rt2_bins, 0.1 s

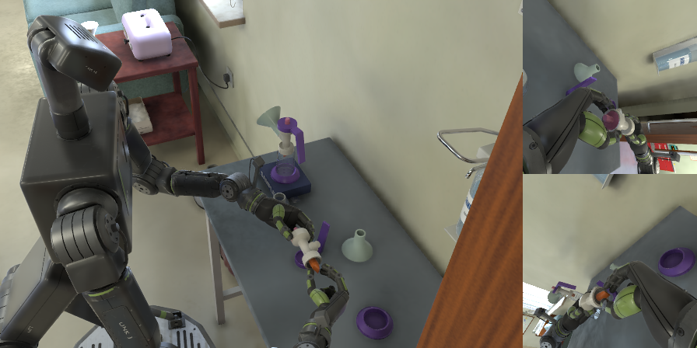R 497 -196 123, -15 99 -1, 98 15 -14, 18, tips 15 31 124, 23 64 125, 6 64 125, -10 40 66, -21 39 59. L 479 -83 123, 14 -99 7, -91 -10 40, 38, tips 16 -20 125, 24 -74 125, 6 -73 125, -10 -42 56, -22 -42 51. Base. Camera 242 -893 1095, 13 73 -68, 98 -17 0

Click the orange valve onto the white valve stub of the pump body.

0 128 128 128 128 128 128 244 129 132 127 127 127 128 128 127 127 128 128 128 129 128 127 128 128 128 128 128 128 194 128 128 128 128 128 128 128 128 128 128 128 128 128 128 128 128 128 128
